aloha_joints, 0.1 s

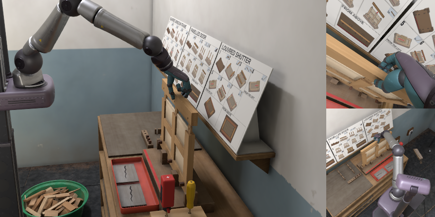R joints 39 44 7 70 21 38 -46, 633 -312 1158, -3 0 -100, 100 -5 -3, 19, tips 15 32 125, 22 66 125, 3 66 124, -10 40 66, -21 39 60. Torso joints 839. Camera 156 -1708 1653, 27 90 -35, 96 -28 3
[0.682, 0.761, 0.129, 1.224, 0.374, 0.655, -0.807, 0.20, 0.015, 0.032, 0.125, 0.022, 0.066, 0.125, 0.003, 0.066, 0.124, -0.010, 0.040, 0.066, -0.021, 0.039, 0.060, 0.839]

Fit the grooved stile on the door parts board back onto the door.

[0.681, 0.757, 0.130, 1.231, 0.375, 0.650, -0.807, 0.05, 0.015, 0.049, 0.120, 0.022, 0.058, 0.124, 0.004, 0.059, 0.122, -0.010, 0.040, 0.066, -0.021, 0.039, 0.060, 0.839]
